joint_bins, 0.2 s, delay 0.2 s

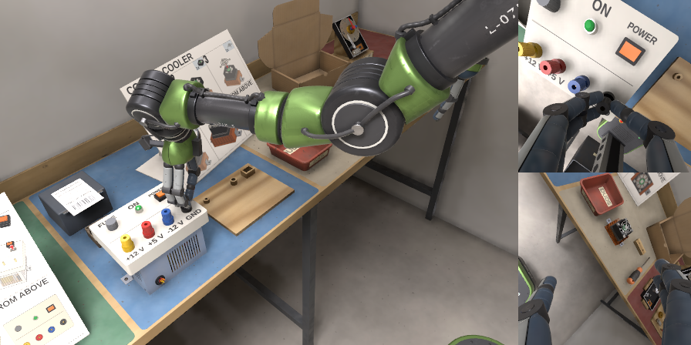R joints -14 -3 117 20 -113 31, 491 -79 217, 57 14 -81, 80 -30 51, 126, tips 0 -75 146, 12 74 147, -12 74 147. L joints 33 35 55 26 -88 93, 588 527 146, -14 19 -97, 57 -79 -23, 9, tips 0 15 145, 12 -10 147, -12 -11 146. Torso joints 826. Base. Camera -30 727 703, 66 -41 -63, -57 -82 -7

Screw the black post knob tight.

128 128 128 128 128 128 255 128 128 128 128 128 128 128 128 128 127 132 120 102 104 50 0 128 128 128 128 128 128 128 128 128 128 128 128 128
